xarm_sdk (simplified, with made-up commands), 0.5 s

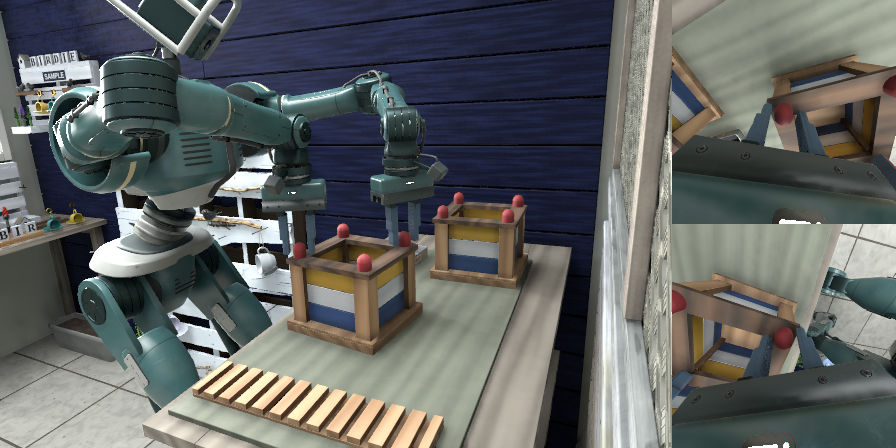R 343 -56 174, 0 0 -100, -91 -42 -1, 35. L 501 66 173, 0 1 -100, -58 -81 -1, 35. Base. Camera 820 -773 451, -47 84 -27, 88 47 -6
right.set_servo_cartesian([342.5, -55.6, 174.1, -179.7, 0.0, -65.1])
right.set_gripper_position(267)
left.set_servo_cartesian([501.0, 66.2, 172.8, -179.4, 0.3, -35.7])
left.set_gripper_position(267)
base.move(0.0, 0.0, 0.0)

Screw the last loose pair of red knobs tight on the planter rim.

right.set_servo_cartesian([342.4, -55.4, 173.9, -179.8, -0.3, -1.1])
left.set_servo_cartesian([501.0, 66.6, 172.4, -179.6, -0.3, 28.2])
base.move(0.1, 0.0, 0.0)
